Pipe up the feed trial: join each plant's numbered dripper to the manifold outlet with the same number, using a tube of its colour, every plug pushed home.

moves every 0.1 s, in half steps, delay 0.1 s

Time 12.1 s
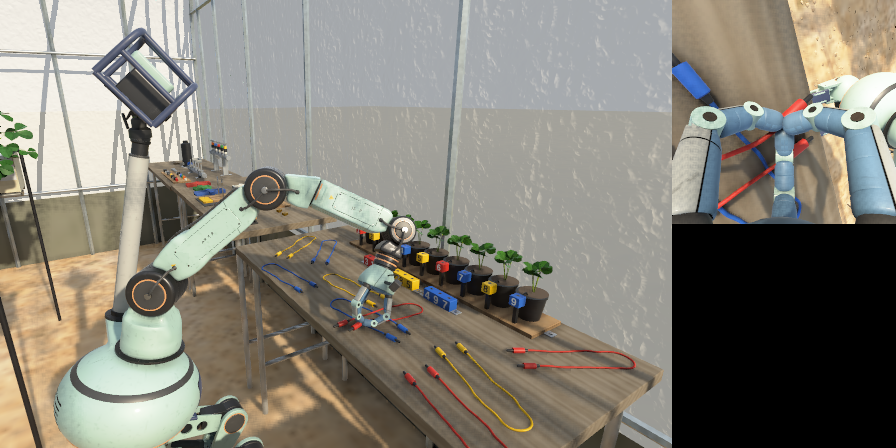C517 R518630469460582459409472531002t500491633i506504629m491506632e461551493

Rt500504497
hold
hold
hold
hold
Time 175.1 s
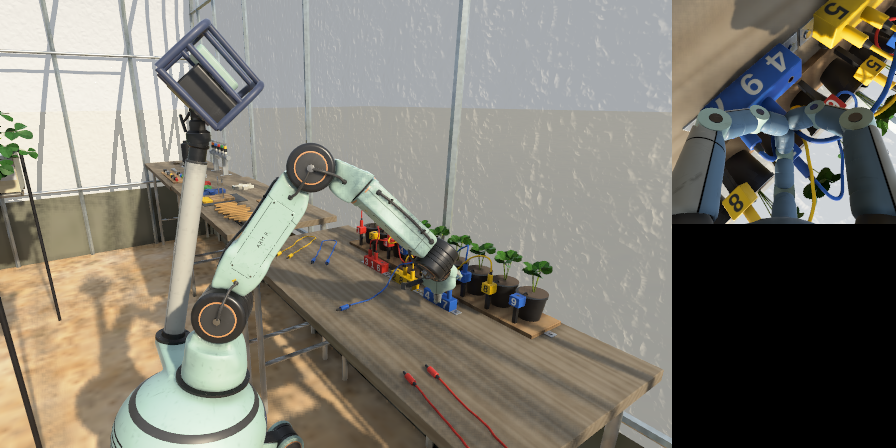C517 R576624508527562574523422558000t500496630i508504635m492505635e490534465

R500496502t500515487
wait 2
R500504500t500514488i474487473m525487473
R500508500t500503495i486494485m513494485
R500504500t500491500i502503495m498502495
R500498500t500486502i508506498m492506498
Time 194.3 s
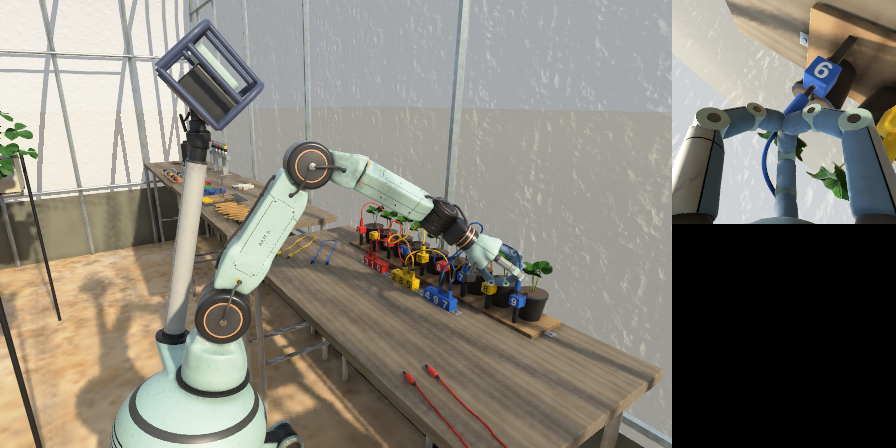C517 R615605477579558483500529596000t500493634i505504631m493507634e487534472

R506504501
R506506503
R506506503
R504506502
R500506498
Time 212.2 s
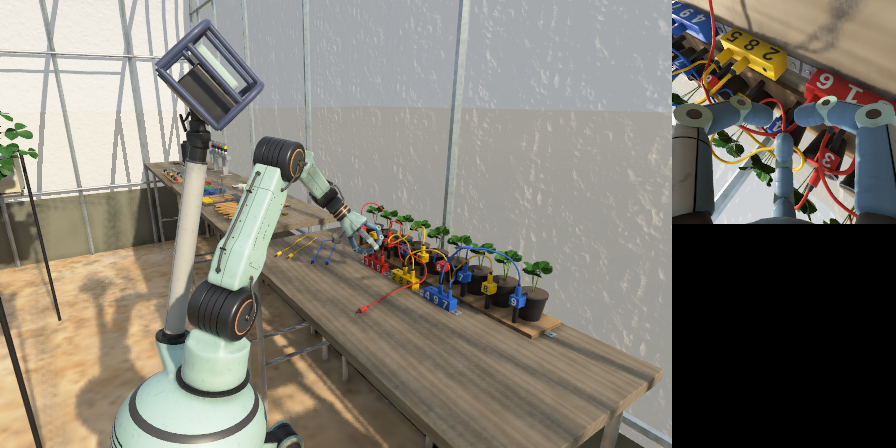C517 R535616558566572479500528596023t500481633i517509633m483510633e469534497

R493510422495548535500
R497514420495550537500
R499518416497552536500
R499518416497550536500
R499518418497550536500
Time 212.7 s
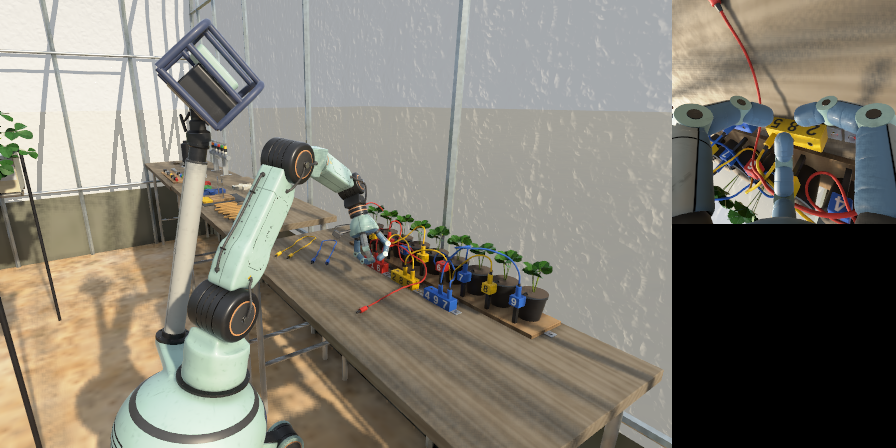C517 R532619536524587456532536588022t500481633i517509633m483510632e474535494

R499520416495550537500
R497522414495550537500
R495524416497546534500
R491530422499540530500
R488534433498532524500
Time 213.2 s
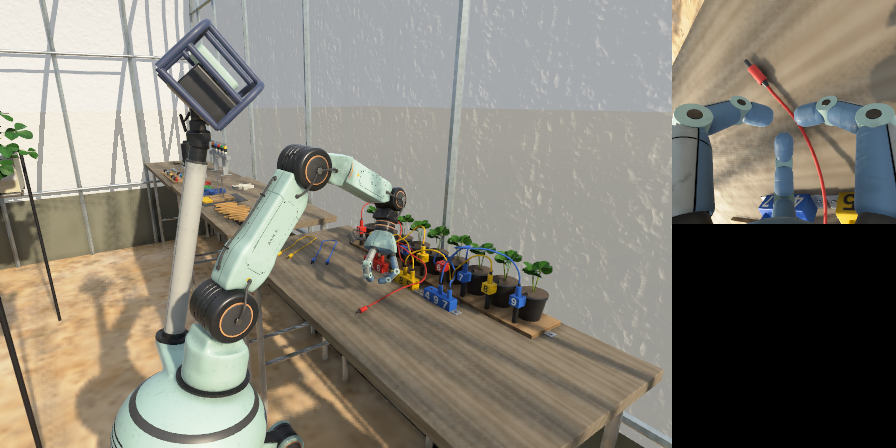C517 R529625513474585455553552567022t500481633i517509633m483510632e484538490

R488532453497520514500
R490526475
R493514491498502500500
hold
R500500500500500500500
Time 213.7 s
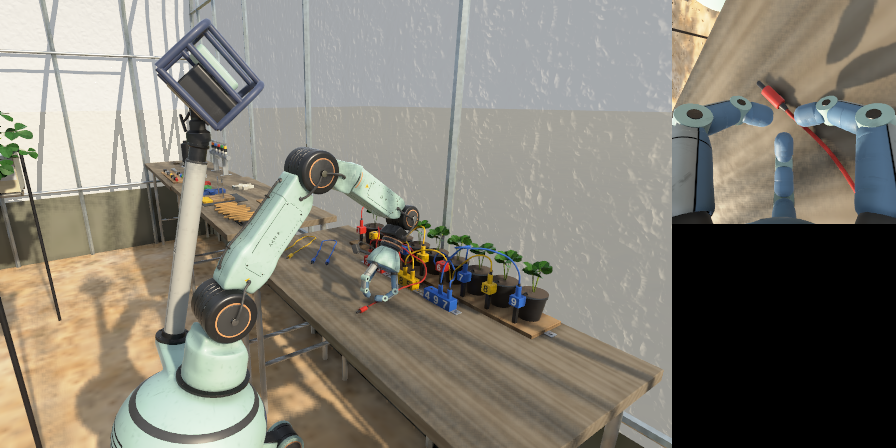C517 R526632504461582458556557560022t500481633i517509633m483510632e488539487

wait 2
R498502498
R496506496
R495506494
R495506494500502500500
R497506494
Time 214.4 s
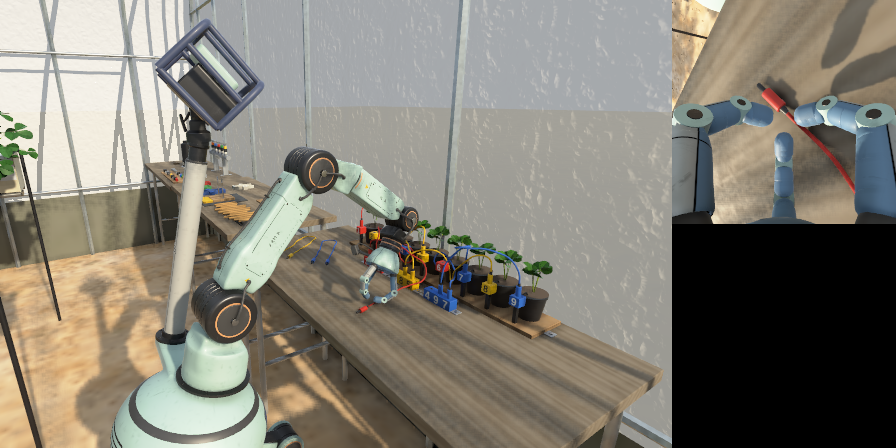C517 R525633503461582458556558560022t500481633i517509633m483510632e488539486

R497506494
R495506492
R495506492
R495506494500502500500
R495506494
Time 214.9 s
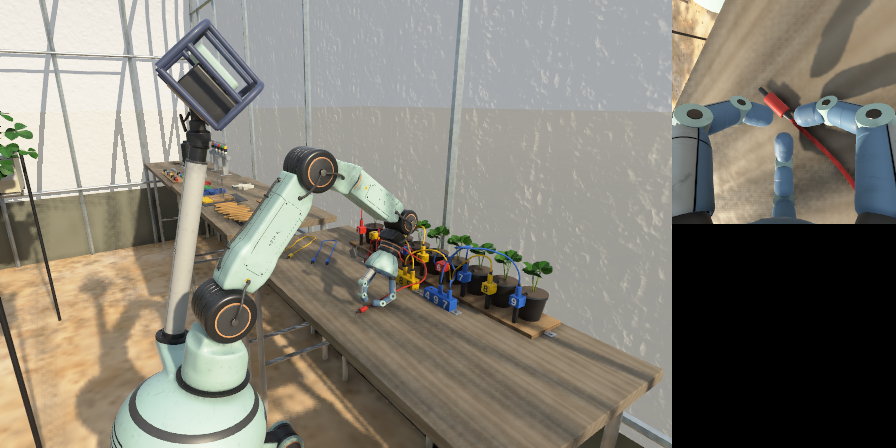C517 R524634501460582458556557559022t500481633i517509633m483510632e488539486

R495508494
R495508494
R498508496
R500508498
R500510500
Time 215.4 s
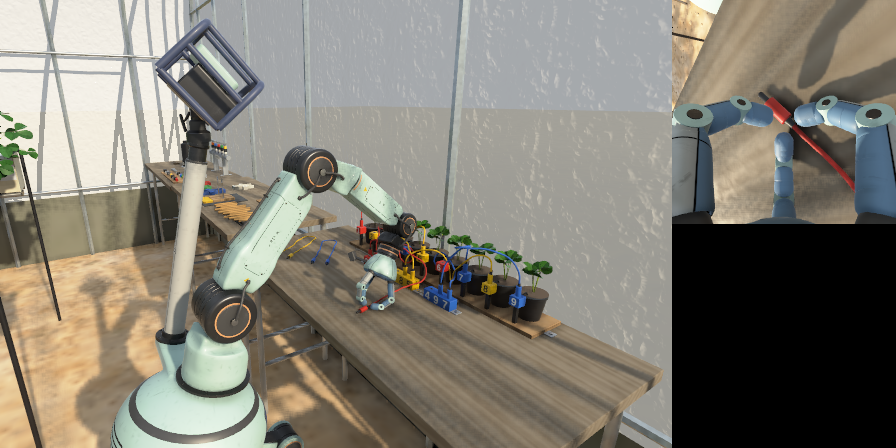C517 R523636500460582459557557559022t500481633i517509633m483510632e488538485

R500512500
R500500500i500501500
Rm500502501
hold
hold
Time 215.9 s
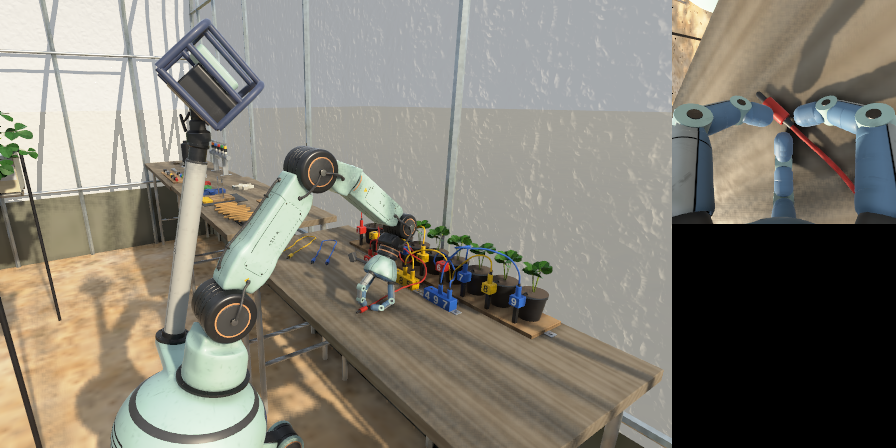C517 R523637500460582459557557559022t500481633i517509633m484509632e488539486

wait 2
R500502500500502500500t500505500i495498500m504498501
Rm504498500
Rt500505500i495498500m504498500
R498504500t500505500i495497500m505498500
Rt500504500i496497500m505498500
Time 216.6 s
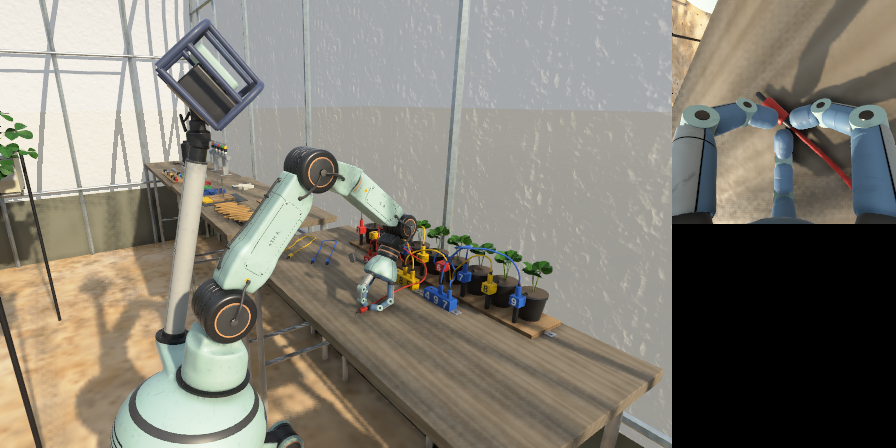C517 R523637500460582459558557558013t500486633i512507633m487507633e488539486

Rt500499500i496497500m505498500
Ri495497500m505497500
Rt500500499i499500499m501499499
R500494500t500504498i496499497m504498497
R500484498t500505498i495499496m505498496
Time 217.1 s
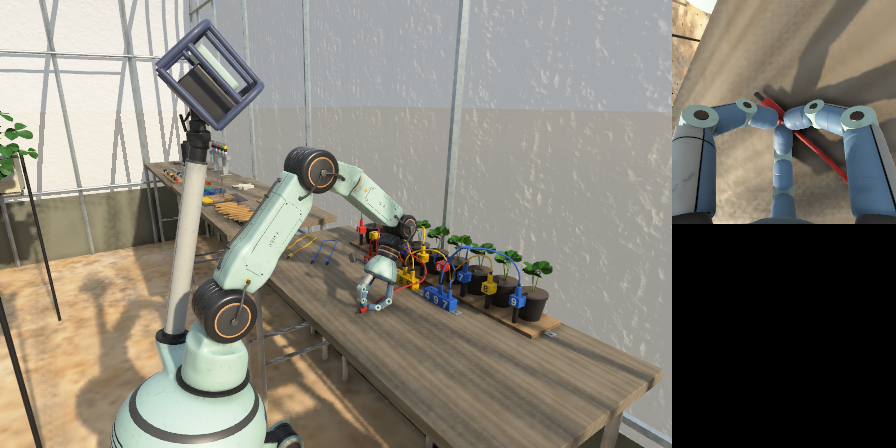C517 R523637500460582459558557558007t500486632i509504633m491504633e488539486

R500476500t500504498i494498496m506498496
R500472500t500503498i493497495m506497495
R500472500t500504499m507497495
R500474500t500503499i492497495
R500484500500500502500t500503499m508497494
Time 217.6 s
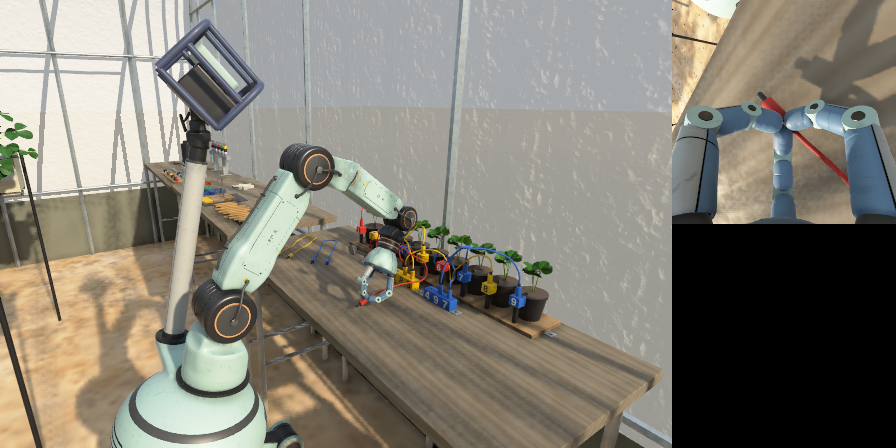C517 R523631500460582459558557558003t500491630i509504633m491504633e486537484

Rt500502500i492497495m508497495
hold
Rm509497494
R502498502502500498500t500504498i489495492m511495492
R513484507507500493500t500505497i487494490m513494490
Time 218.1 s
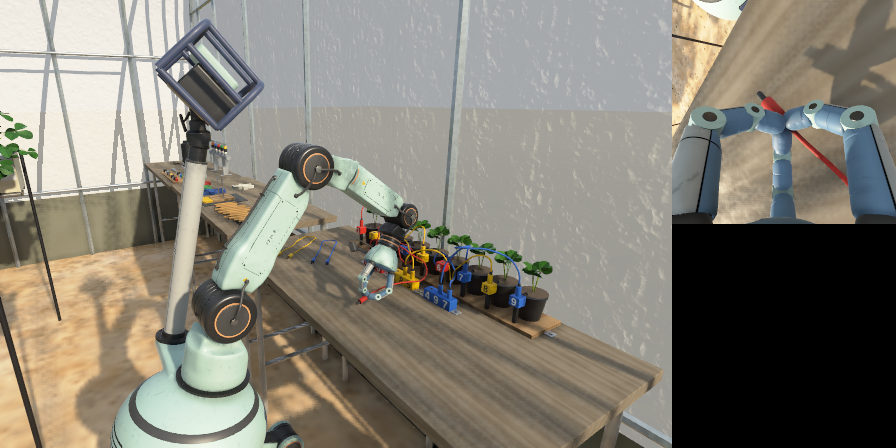C517 R523629500459582459557557559002t500492630i509503633m491503633e485536484

R527468514515500487500i486494490m514494490
R550456526530498475500t500506496i485494489m515494489
R571450536541496464500i485493488m515493488
R580448539547496460500t500507495i484493487m516493487
R582450541547496458500t500508495i483493486m517493486
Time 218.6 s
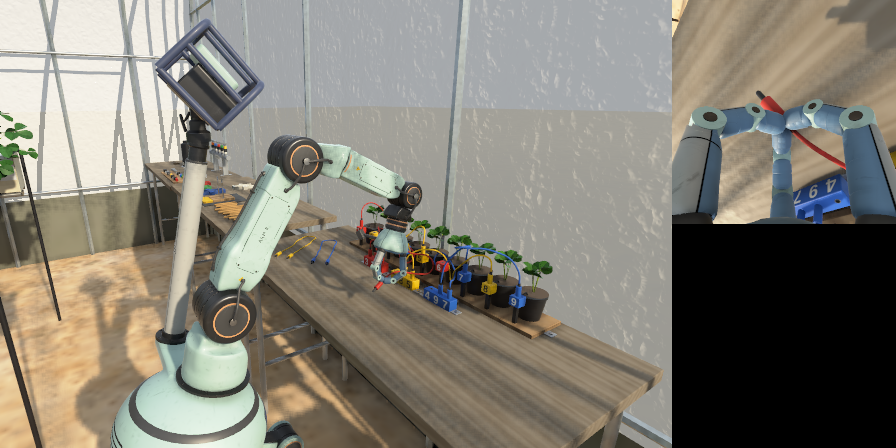C517 R537619507480596482566527570001t500493630i509503633m491503633e480531479

R582454541547498458500i483492486m518492486
R584454541549498458500t500509494i482492485m518492485
R584454541549496458500i481491484m519491484
R582456541549496458500
R580460541549498458500t500510493i480491482m520491482
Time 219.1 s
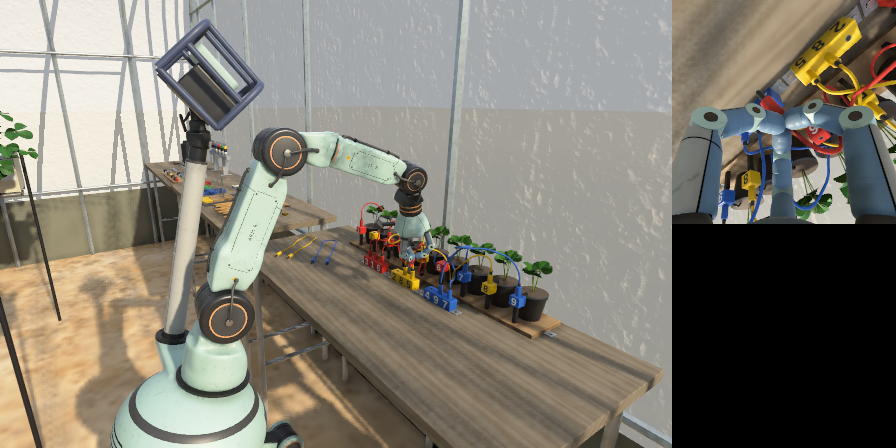C517 R560606520518595525563470572001t500493630i509503633m491503634e472526472

R580464541547498458500t500511492i479490481m521490481
R574482538541498462500
R563504533534498471500t500512492i478490480m522490480
R540522521521500482500t500512491i477489479m523489479
R519528512
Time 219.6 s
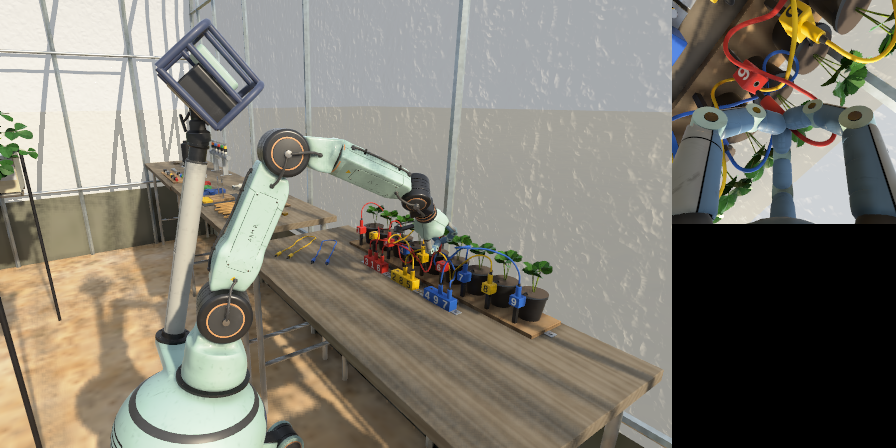C517 R580600530544570556544429555001t500493630i509503634m491503634e474527471

R505518506t500513490i476488477m524488477
Rt500514489i475488475m525488475
R500502500
Rt500515488i474487474m526488474
R500502502502500498500i474487473m526487473
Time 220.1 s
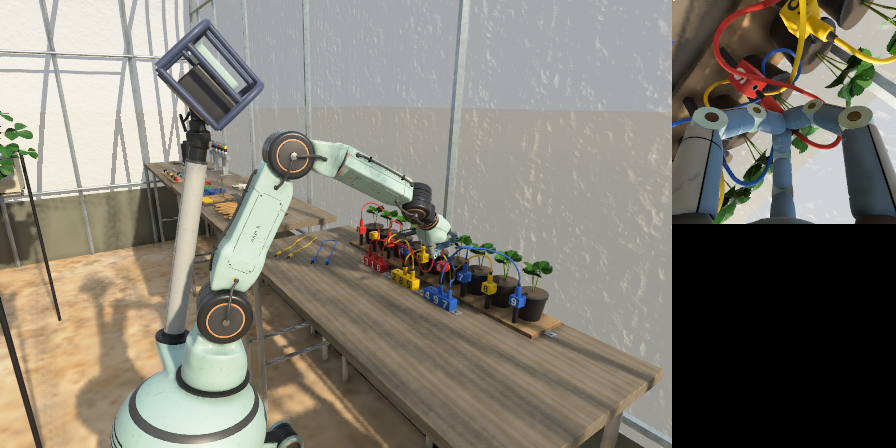C517 R582604531546569557543427553000t500493631i509503634m491503634e477528471

R498506502505500494500
R498512502505500492500t500516487i473487472m527487472
R500512500503500494500
R504510502
R506506501
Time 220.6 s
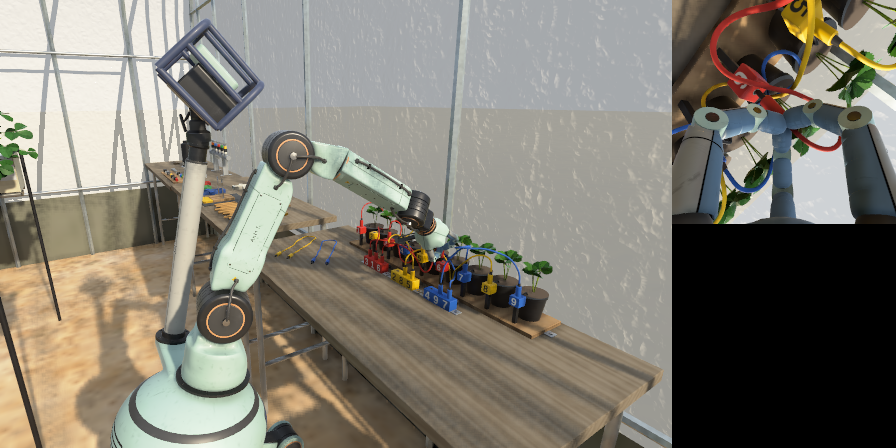C517 R582606532549564559540423551000t500494631i509503634m491503634e477528471

R508504503
R508506503
R506506501
R502508500
R500508500
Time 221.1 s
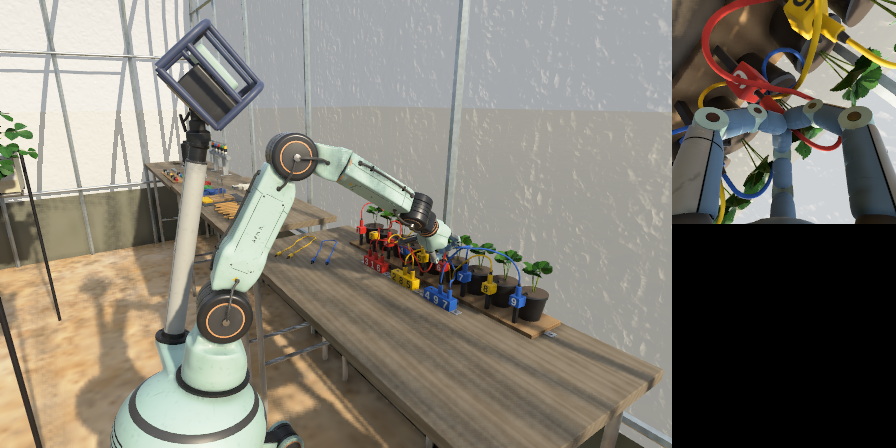C517 R583607532549564559539423551000t500494630i509503634m491503634e478529472

R498510500
R498510500
hold
hold
R500516502
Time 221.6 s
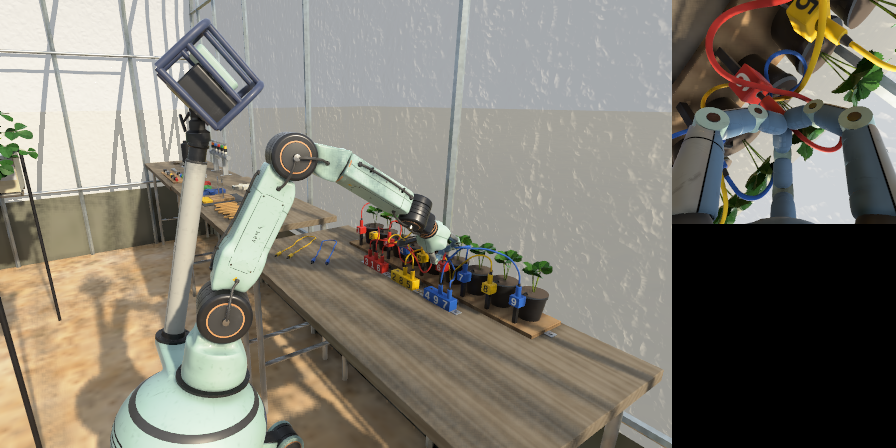C517 R583607532549564559539423551000t500495630i509503634m491503634e478529472

R500522502
R502522502
R500524502
R502530502
R502534502t500515487i472485471m528485471
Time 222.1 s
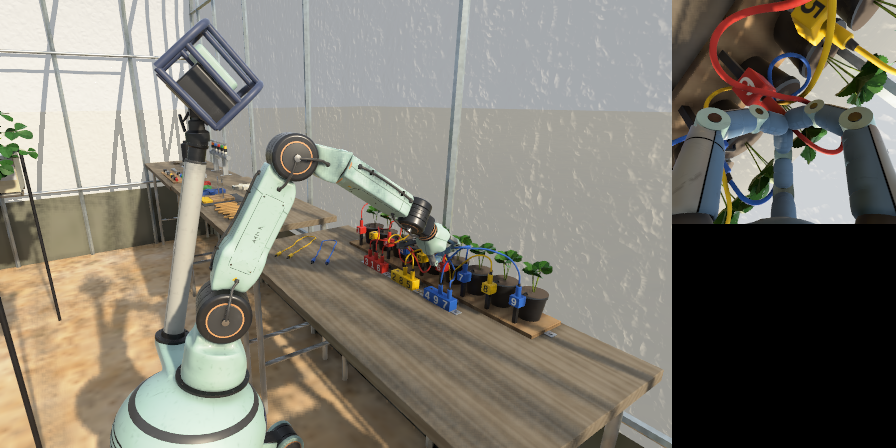C517 R583609532550563559539423550000t500496630i509505634m491504634e479529472

R502538502
R502536504
hold
Ri472483471
R505524506
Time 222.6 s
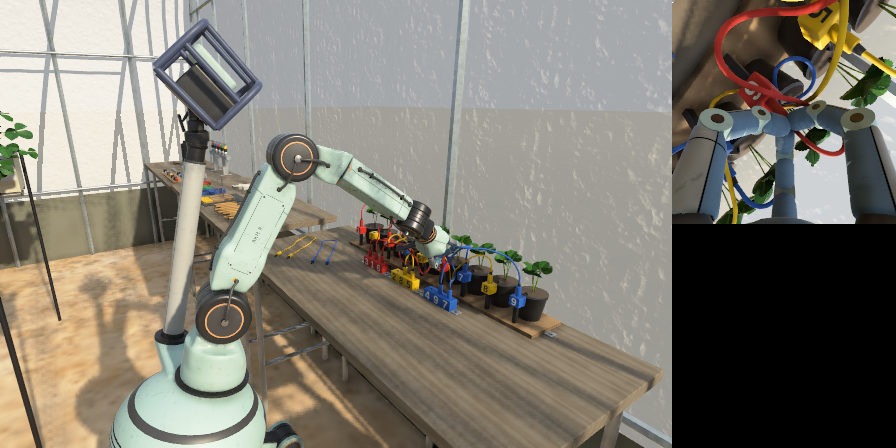C517 R583610531550563560538422550000t500498630i509506634m491506634e480529472

R505514506
R505504506
R505496506
R505496506
R502498504m528485470
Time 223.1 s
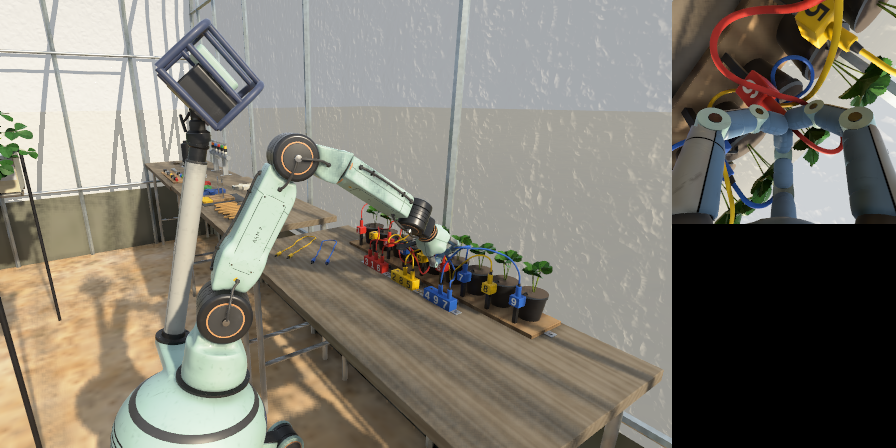C517 R583610532549564559540423551000t500495631i509504634m491504635e479529472

hold
hold
R502496504
R502494504
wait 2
R502502502t500514488i475487473m525488473
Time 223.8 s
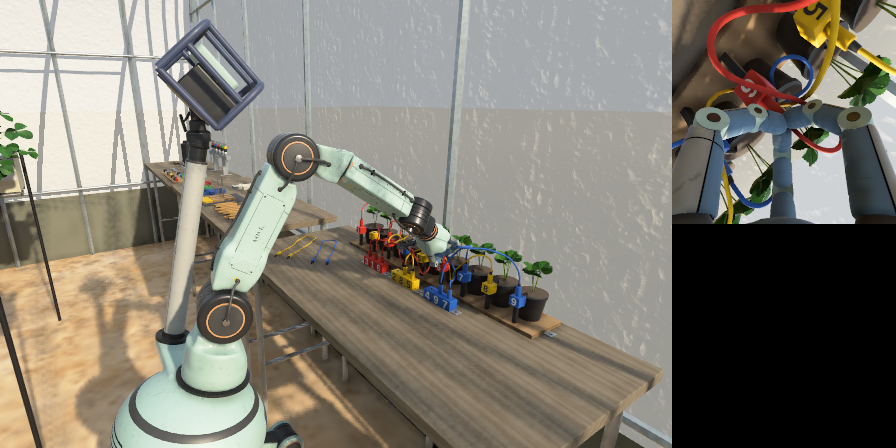C517 R583610532549565559540424551000t500494631i508503635m491503635e479529472

R502510502t500504495i487494486m514494486
R502506502t500491501i502503496m498503496
R500498502t500487502i508506498m492506498
R494482497498500500500t500486503i509507499m491507499
R485466489496498500500t500488503i508506501m492506501
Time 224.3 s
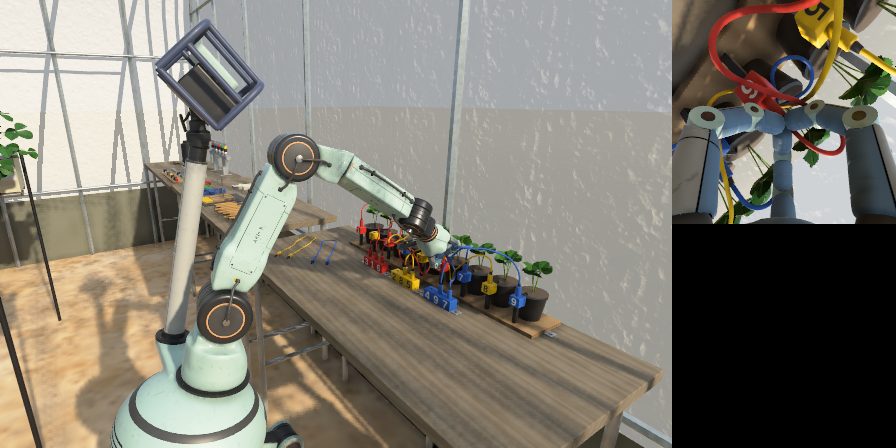C517 R583610532549564559540423551006t500489630i510505631m490505632e479529472

R473462486490496505500t500496501i503502501m497503501
R465464487481494510500t500500501
R459474491471490511500t500502500m501500500
R455486496467488513500
R450494502459486518500
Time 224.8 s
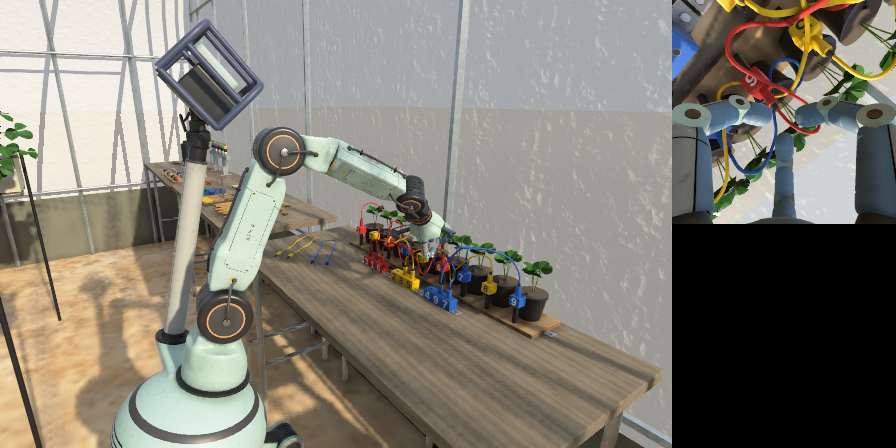C517 R575601529542574552541433563023t500480633i517510633m483510633e471526470

R444500507452484520500
R441504509446484523500
R441508509444484523500
R441512511444482523500
R439512513444482523500
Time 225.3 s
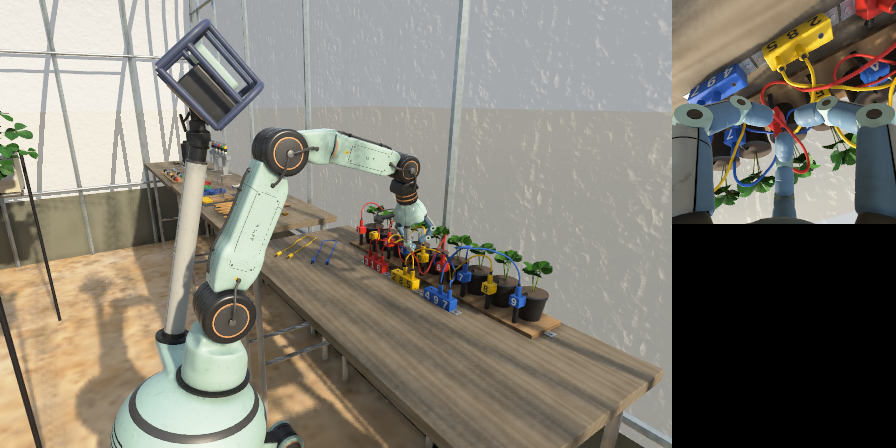C517 R559602530521596517539476589022t500481633i517509633m484510633e473527475

R437514515442480525500
R437514515444480525500
R437516513444482525500
R437516513446482523500
R445514513454484520500
